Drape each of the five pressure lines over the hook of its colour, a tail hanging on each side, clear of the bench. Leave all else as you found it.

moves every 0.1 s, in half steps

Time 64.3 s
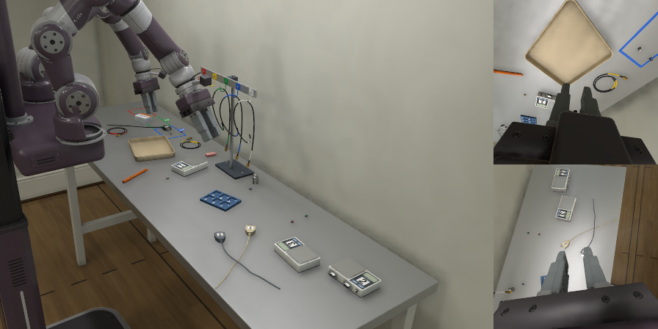C526 R480635561547582466442500419027e407538563 L415673717523596485553501585021e374564687

L529528512496466486500
L529528512496464486500
L529528512496464486500
L531526513497466485500
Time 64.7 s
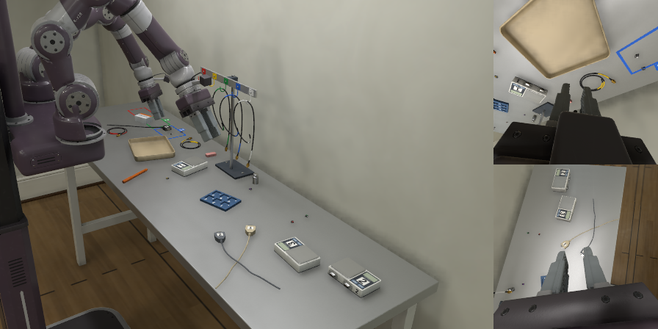C526 R480635561547582466442500419027e407538563 L421680720535593489529500596021e375571690

L530526516497466485500
L530526516499464484500
L532526515501464483500
L532524515502466484500
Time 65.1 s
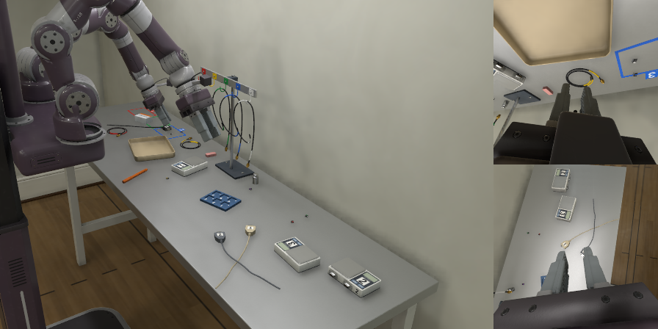C526 R480635561547582466442500419027e407538563 L428686723547588499503500600021e377577691

L530522516502466484500
L531522518503466483500
L531522520503466483500
L531520520505466482500
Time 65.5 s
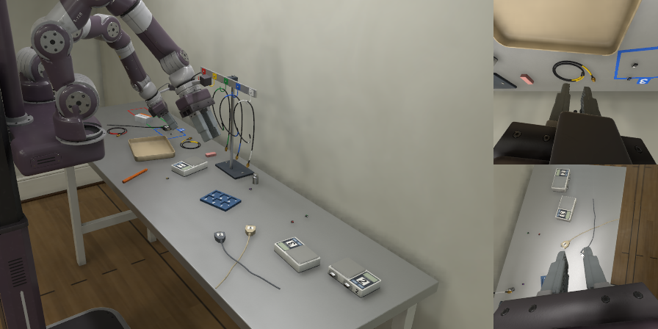C526 R480635561546582466442500419027e407538563 L435692727555583512477500597021e378585690

L528518517506468484500
L517510511503480491500
hold
hold
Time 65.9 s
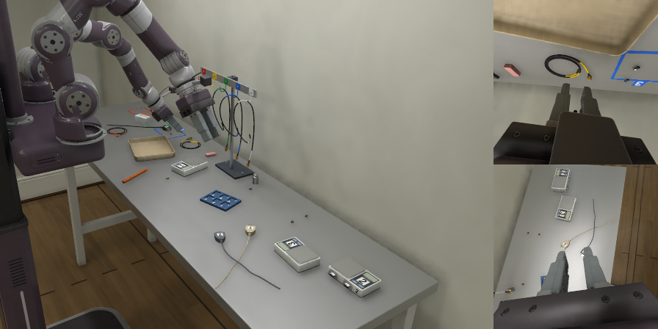C526 R480635561546582466442500419027e407538563 L438694729558579521466501594021e379591687

L497498499
hold
hold
L499496498
hold
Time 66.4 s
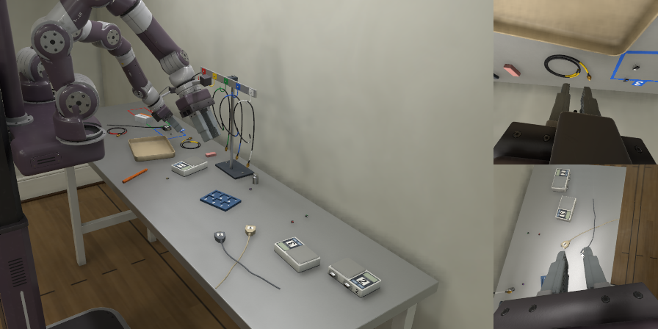C526 R480635561546582466441500419027e407538563 L438694729558579521466500594021e379591687

hold
hold
L524512508501496502500
L550528517499494503500
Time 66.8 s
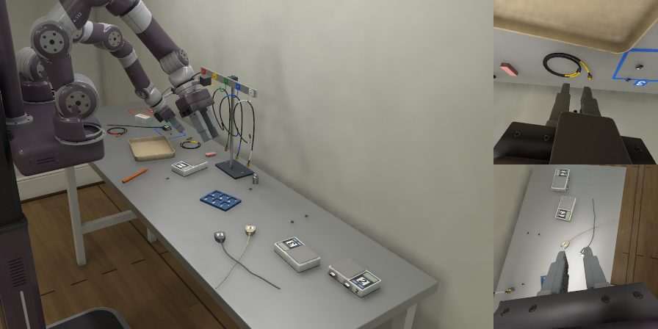C526 R480635561547582466441500419027e407538563 L442696731557579522464500593021e380593687

L555538521499494503500
L548538518499496503500
L529534512501496502500
L511532505501498502500
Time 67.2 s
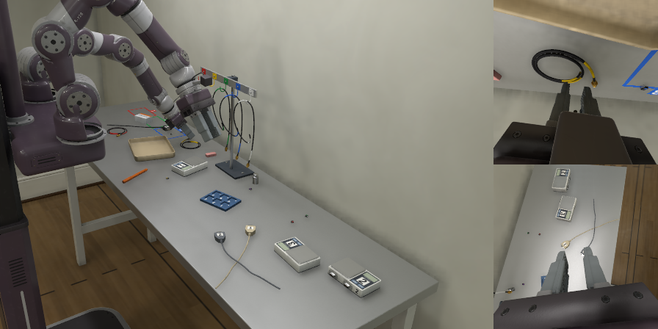C526 R481635561546582466442500419027e407538563 L450705734554581522462500592021e388602689

L501518502
hold
hold
hold
L499498498
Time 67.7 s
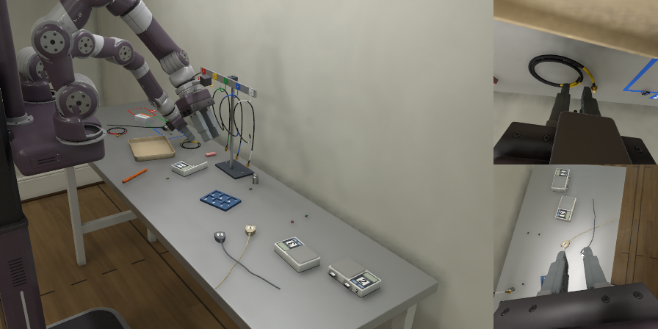C526 R480635561546582466441500419027e407538563 L451706734554581523462500592021e388605690

L499500498500498500500
L501502497502496499500
L499504498
L499504498500498500500
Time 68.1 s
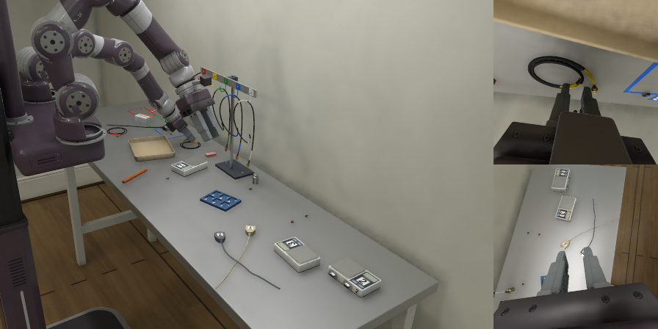C526 R480635561546582466441500419027e407538563 L451707734554581524460499592021e388606689

L499506498
L499506498
L497508499
L496508498
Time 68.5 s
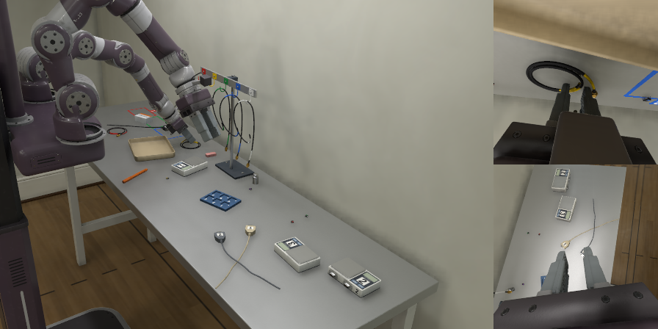C526 R480635561547582466442500419027e407538563 L451709734554581524460500592021e389608689

L499498498
hold
hold
hold
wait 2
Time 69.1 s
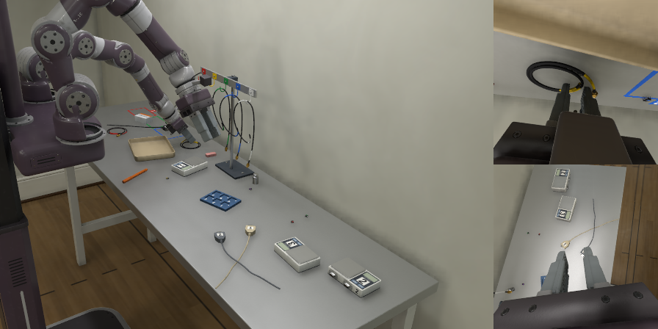C526 R480635561546582466441500419027e407538563 L451709734554581524460500592021e389608689

hold
L499496498
L501494497500500500495
L512496492500504500500
L519498489
